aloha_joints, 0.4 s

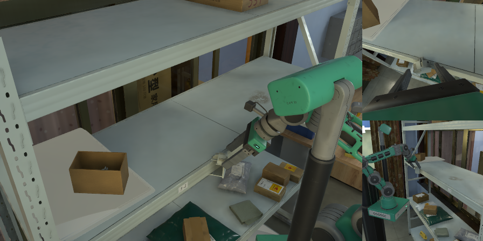R joints -42 -38 -5 124 -33 59 1, 220 298 1321, 22 57 -79, 96 -27 7, 73. Torso joints 586. Camera -624 445 1981, 85 0 -53, 0 -100 0
[-0.731, -0.657, -0.079, 2.162, -0.581, 1.035, 0.013, 0.66, 0.586]

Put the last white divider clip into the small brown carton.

[-0.881, -0.598, -0.047, 2.124, -0.374, 0.995, -0.060, 0.66, 0.586]
